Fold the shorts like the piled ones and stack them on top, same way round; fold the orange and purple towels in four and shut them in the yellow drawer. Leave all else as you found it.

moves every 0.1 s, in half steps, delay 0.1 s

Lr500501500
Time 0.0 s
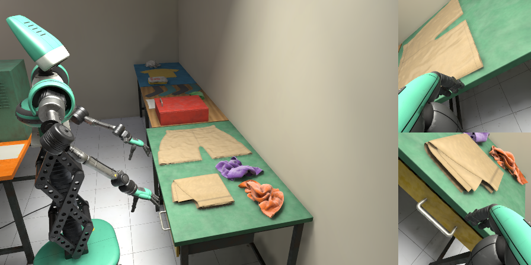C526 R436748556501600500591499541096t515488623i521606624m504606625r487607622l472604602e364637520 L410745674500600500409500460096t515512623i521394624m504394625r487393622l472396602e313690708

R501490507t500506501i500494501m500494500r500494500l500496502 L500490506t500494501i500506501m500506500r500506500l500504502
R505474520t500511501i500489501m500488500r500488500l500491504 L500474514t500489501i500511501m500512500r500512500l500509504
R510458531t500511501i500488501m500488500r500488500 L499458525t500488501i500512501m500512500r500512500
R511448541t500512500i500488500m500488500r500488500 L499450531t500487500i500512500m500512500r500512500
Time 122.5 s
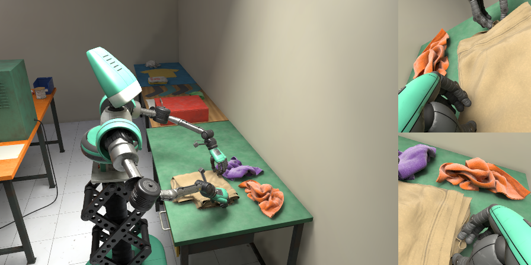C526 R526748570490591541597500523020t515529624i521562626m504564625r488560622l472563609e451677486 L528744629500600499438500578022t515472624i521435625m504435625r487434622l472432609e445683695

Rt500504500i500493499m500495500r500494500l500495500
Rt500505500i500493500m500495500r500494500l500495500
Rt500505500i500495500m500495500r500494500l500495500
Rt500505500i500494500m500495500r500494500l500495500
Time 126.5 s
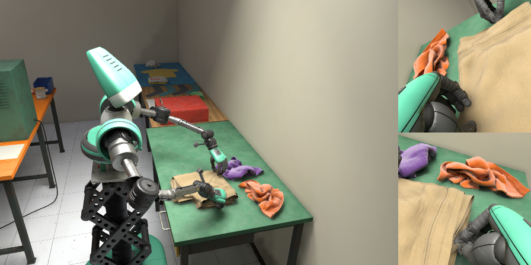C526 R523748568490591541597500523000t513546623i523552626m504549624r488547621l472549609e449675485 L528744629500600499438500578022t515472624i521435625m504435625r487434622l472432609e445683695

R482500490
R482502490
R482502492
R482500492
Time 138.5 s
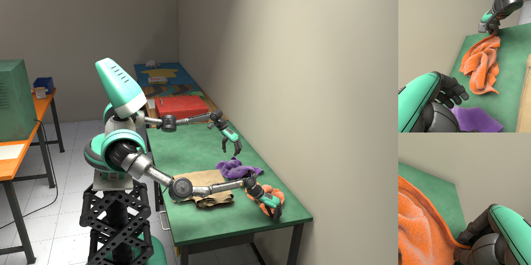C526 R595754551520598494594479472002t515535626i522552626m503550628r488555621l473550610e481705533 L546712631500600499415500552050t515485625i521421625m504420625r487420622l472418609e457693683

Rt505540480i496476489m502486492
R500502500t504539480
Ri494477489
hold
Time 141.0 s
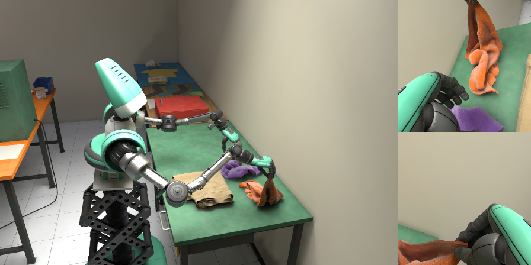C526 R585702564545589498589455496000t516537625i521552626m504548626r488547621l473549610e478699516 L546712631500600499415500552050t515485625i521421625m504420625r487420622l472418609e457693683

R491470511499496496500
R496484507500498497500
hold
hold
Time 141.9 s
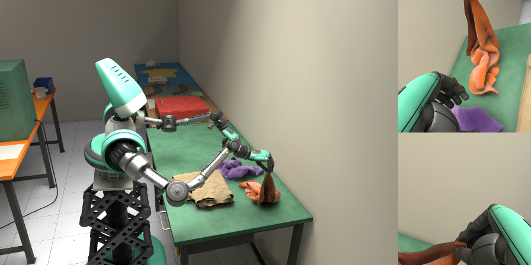C526 R584698566547588499588453498000t516537625i521552626m504548626r488547621l473549610e478698516 L546712631500600499415500552050t515485625i521421625m504420625r487420622l472418609e457693683

R494474508500498497500 L478490523487488498500
R491460514500496494500 L471488536480482497500
R491454517500494494500 L463486540477478496500
R492450515500494494500 L460484543476476498500
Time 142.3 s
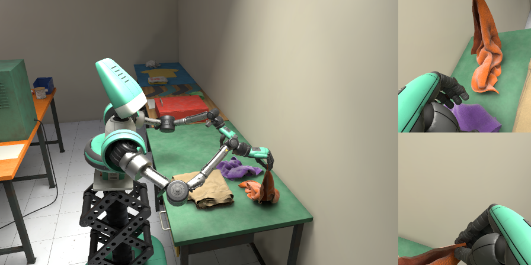C526 R583692568549587500587451500000t516537625i521552626m504548626r488547621l473549610e479697517 L541710636502599489410507543050t515485625i521421625m504420625r487420622l472418609e450698692

R492450515502494493500 L463484540476476498500
R491452514502494493500 L465486536476476498500
R491454514500496494500e507484499 L465490533476476498500
R491452514500496494500 L468490530476476498500
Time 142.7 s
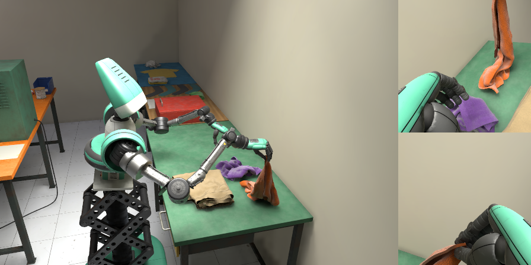C526 R582681571553585503585447503000t516537625i521552626m504548626r488547621l473549610e481694517 L534707644508596472404515524050t515485625i521421625m504420625r487420622l472418609e439705700

R490454512500494494500 L471492527476476498500
R491454511502494493500 L474494522476476498500
R493454510500494492500 L474498516476478498500
R493454512500494494500 L477500511473480498500
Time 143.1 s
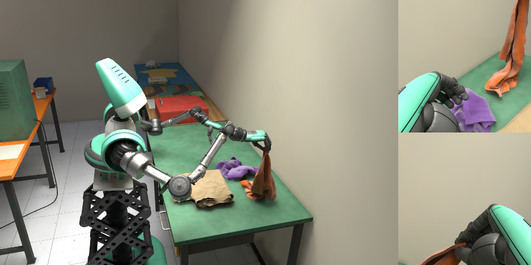C526 R580671574557582505582443506000t516538625i521552626m504548626r488547621l473549610e482691518 L528705649516589457402519503050t515485625i521421625m504420625r487420622l472418609e429710705

R491456511500494497500 L480502508472482499500
R491456511502494496500 L481502506469484499500
R493456510500496494500 L481502506469486499500
R493454510500496494500 L483502505469486499500
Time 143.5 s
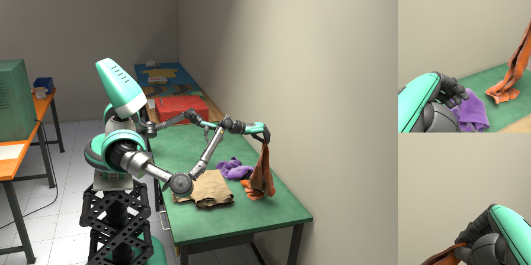C526 R579662576560580508579440510000t516538625i521553626m504548626r488547621l473549610e484688519 L524705650524577442403519485050t515485625i521421625m504420625r487420622l472418609e419716706

R491456508502494496500 L484502504468486498500
R490456507502494496500 L484504504469488496500
R490456507500494497500 L483504502470488498500
R490456507500494497500 L484504501469486499500
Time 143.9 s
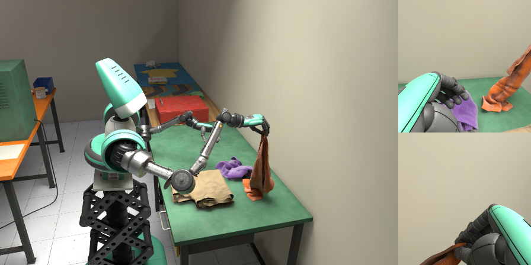C526 R577652578562578510577437513000t516538625i521553626m504548626r488547621l473549610e485685521 L521705651532562428405516472050t515485625i521421625m504420625r487420622l472418609e410722704

R490458507502496496500 L484504501468486498500
R490458507502496496500e504480502 L486504500468488498500
R490458507502494496500 L486504500469488499500
R490458504500494494500 L486504497469486499500
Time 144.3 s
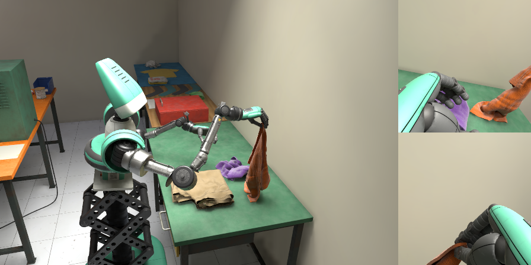C526 R575643580563576513575435515000t516538625i521553626m504548626r488547621l473549610e487680522 L518705651540543419409509460050t515485625i521421625m504420625r487420622l472418609e402728698

R490462507 L487504495470486498500
R493468504500496497500 L490504498476490498500
R494478503 L494502500483494499500
R497488500501498499500 L497500500492496500500
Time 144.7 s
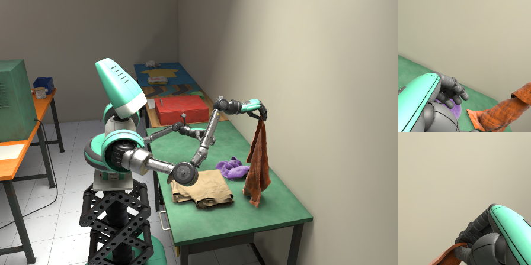C526 R573636581565575515573433518000t516538625i521553626m504548626r488547621l473549610e488678523 L516705650548526416413501451050t515485625i521421625m504420625r487420622l472418609e396733691

hold
hold
hold
hold
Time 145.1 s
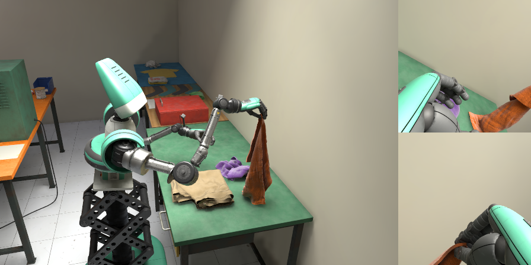C526 R573635581565574516572433517000t516538625i521553626m504548626r488547621l473549610e487678523 L516705650549524416414500450050t515485625i521421625m504420625r487420622l472418609e396733691

hold
R499498499
R497490500e498494504 L499492499e500492500
R497476500e498486510 L499478499e499480499
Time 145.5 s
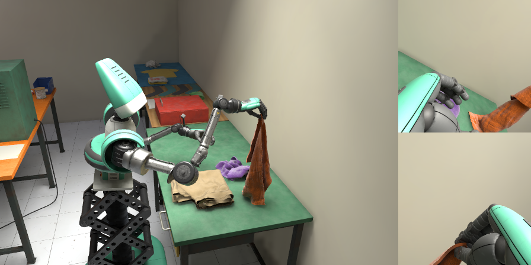C526 R573635581565574516572433517000t516538625i521553626m504548626r488547621l473549610e487677523 L516705650549524416413500450050t515485625i521421625m504420625r487420622l472418609e396733691

R496462498e494474514 L499464499499500499500e499466496
R494454500499500499500e492466515 L497456500e499458493
R497446500e494458517 L497448500e500456494
R499448501e495456515 L499448501e503456494
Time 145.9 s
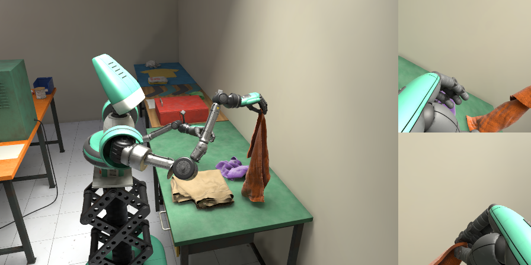C526 R572626581565574516572433518000t516538625i521553626m504548626r488547621l473549610e487670527 L515697650549523416413500450050t515485625i521421625m504420625r487420622l472418609e396725690

R500454500e494458511 L501454501e502456496
R500460500e491460508 L500460500e499456496
R500460500e493462507 L500460500e499456496
R500458500e494460508 L500458500e499458496
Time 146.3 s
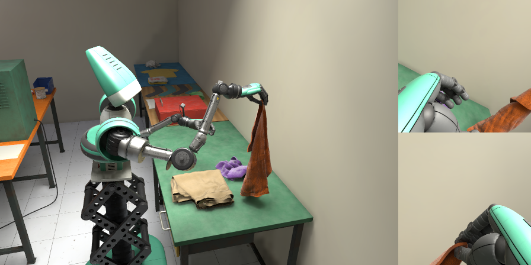C526 R572615581565574516572433518000t516538625i521553626m504548626r488547621l473549610e485661529 L515685650549523416413500450050t515485625i521421625m504420625r487420622l472418609e396715689

R500462500e493462507 L500460500e499458496
R500462500e494462505 L500462500e497458497
R500460500e496460507 L500462500e497458497
R501460501e494460508 L499462499e497458497
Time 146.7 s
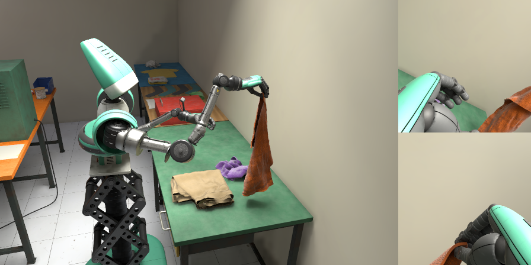C526 R572607581565574516572433518000t516538625i521553626m504548626r488547621l473549610e484652530 L515678650549523416413500450050t515485625i521421625m504420625r487420622l472418609e396706688

R501462501e496462507 L499462499e497458497
R500462500e496462507 L500462500e499458496
R500462500e496464507 L500462500e499458496
R500460500e497462508 L500460500e499458496
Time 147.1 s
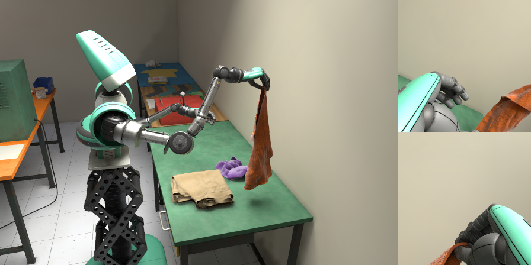C526 R573599581565574516572433518000t516538625i521553626m504548626r488547621l473549610e483644532 L515669650549523416413500450050t515485625i521421625m504420625r487420622l472418609e395697687

R501462501e497464508 L500462500e499458496
R501468501e497468508 L500468500e496458496
R500480500e496478507 L500480500e493466496
R500492500e498492507 L500492500e496482496
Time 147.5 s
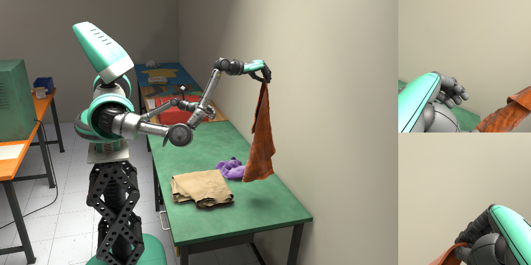C526 R573592581565574516572433518000t516538625i521553626m504548626r488547621l473549610e482637534 L516662650549523416413500450050t515485625i521421625m504420625r487420622l472418609e394689687

hold
R500500500
hold
hold
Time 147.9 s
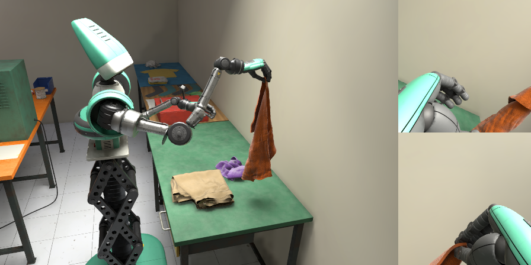C526 R573592581565574515572433518000t516538625i521553626m504548626r488547621l473549610e482637534 L516662650549523416413500450050t515485625i521421625m504420625r487420622l472418609e394688686

hold
hold
hold
hold
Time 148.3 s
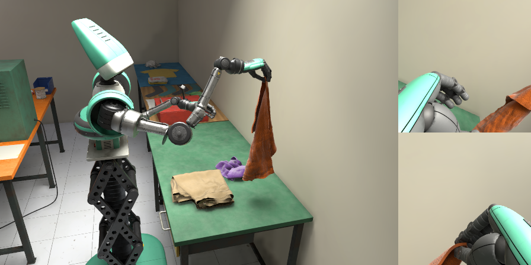C526 R573592581565574516572433518000t516538625i521553626m504548626r488547621l473549610e482637534 L516662650549523416413500450050t515485625i521421625m504420625r487420622l472418609e394688686

hold
hold
hold
hold
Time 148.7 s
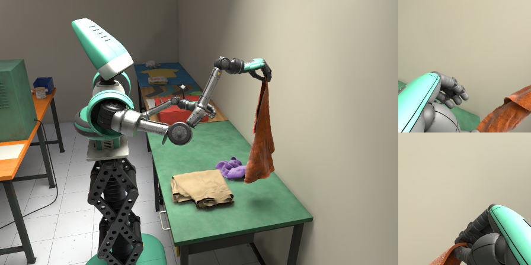C526 R573592581565574516572433518000t516538625i521553626m504548626r488547621l473549610e482637534 L516662650549523416413500450050t515485625i521421625m504420625r487420622l472418609e394688686

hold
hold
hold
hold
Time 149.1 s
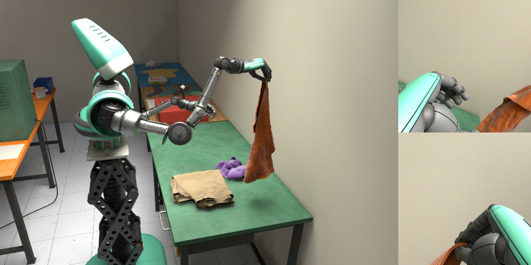C526 R573592581565574516572433518000t516538625i521553626m504548626r488547621l473549610e482637534 L516662650549523416413500450050t515485625i521421625m504420625r487420622l472418609e394688686

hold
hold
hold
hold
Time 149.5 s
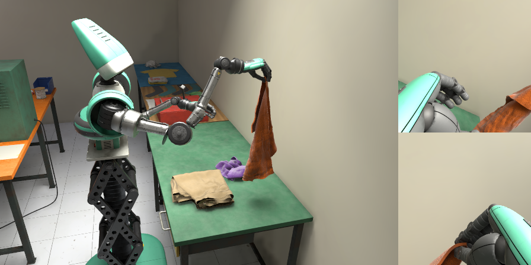C526 R573591581565574516572433518000t516538625i521553626m504548626r488547621l473549610e482637534 L516662650549523416413500450050t515485625i521421625m504420625r487420622l472418609e394688686

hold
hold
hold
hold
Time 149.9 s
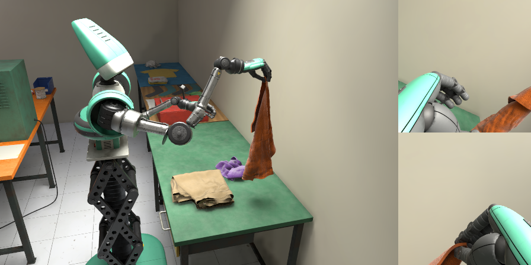C526 R573591581565574516572433518000t516538625i521553626m504548626r488547621l473549610e482637534 L516662650549523416413500450050t515485625i521421625m504420625r487420622l472418609e394688686

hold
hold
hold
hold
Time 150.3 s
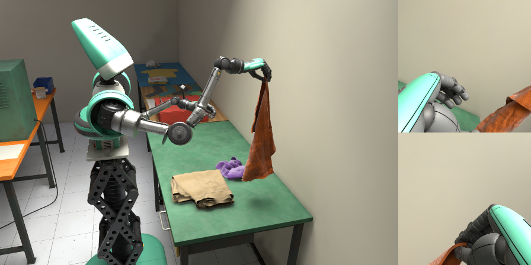C526 R573591581565574516572433518000t516538625i521553626m504548626r488547621l473549610e482637534 L516662650549523416413500450050t515485625i521421625m504420625r487420622l472418609e394688686

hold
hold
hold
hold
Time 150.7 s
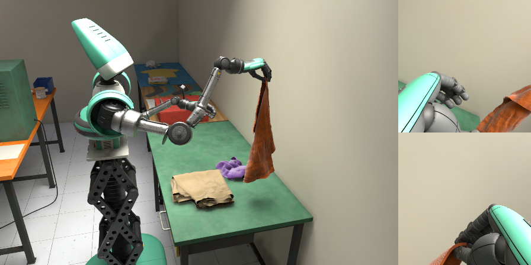C526 R573591581565574516572433518000t516538625i521553626m504548626r488547621l473549610e482637534 L516662650549523416413500450050t515485625i521421625m504420625r487420622l472418609e394688686

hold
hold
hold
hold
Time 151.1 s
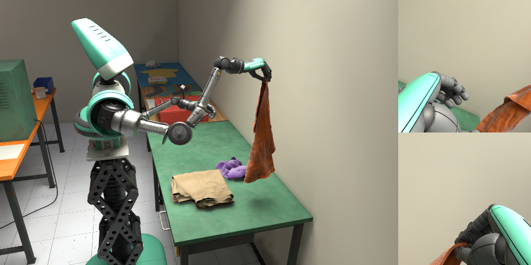C526 R573591581565574516572433518000t516538625i521553626m504548626r488547621l473549610e482637534 L516662650549523416413500450050t515485625i521421625m504420625r487420622l472418609e394688686

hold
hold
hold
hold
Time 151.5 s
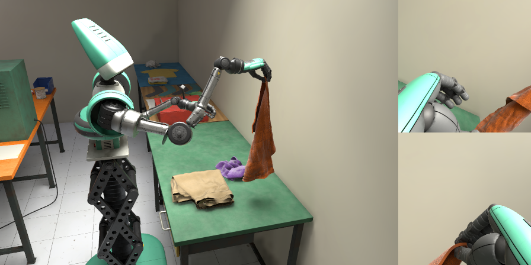C526 R573591581565574516572433518000t516538625i521553626m504548626r488547621l473549610e482637534 L516662650549523416413500450050t515485625i521421625m504420625r487420622l472418609e394688686

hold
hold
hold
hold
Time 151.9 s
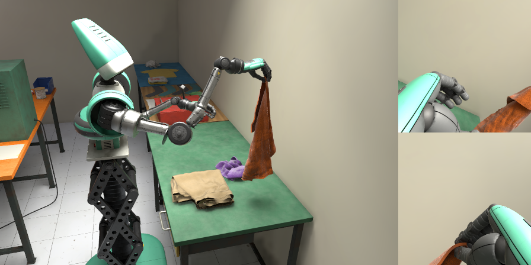C526 R573591581565574516572433518000t516538625i521553626m504548626r488547621l473549610e482637534 L516662650549523416413500450050t515485625i521421625m504420625r487420622l472418609e394688686

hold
B500502500
B499505500
B498510500
B497516500
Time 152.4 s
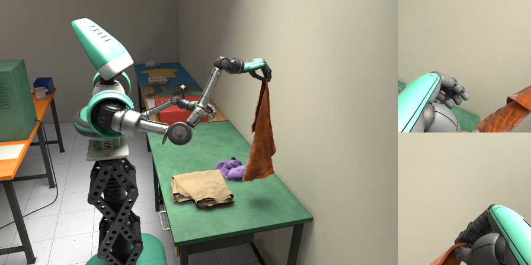C526 R573592582565574516572433518000t516538625i521553626m504548626r488547621l473549610e481637536 L515662651549523416413500450050t515485625i521421625m504420625r487420622l472418609e393688688

B496522501
B495527501
B495531500
B494535500
